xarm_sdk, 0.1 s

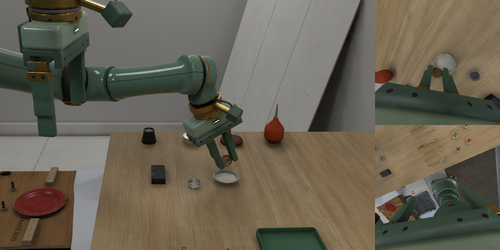R 407 41 279, 0 0 -100, 0 -100 0, 110. L 633 380 44, 36 11 -93, -79 -49 -36, 25. Camera 617 -516 512, -7 91 -40, 100 9 3
right.set_servo_cartesian([406.5, 41.4, 278.6, -179.9, -0.2, 0.0])
right.set_gripper_position(850)
left.set_servo_cartesian([633.0, 379.9, 44.4, -158.6, -4.9, -60.0])
left.set_gripper_position(190)

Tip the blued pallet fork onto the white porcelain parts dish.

right.set_servo_cartesian([406.5, 41.6, 278.6, -179.9, -0.1, 0.0])
left.set_servo_cartesian([633.8, 378.5, 43.6, -158.9, -0.8, -62.7])
left.set_gripper_position(164)
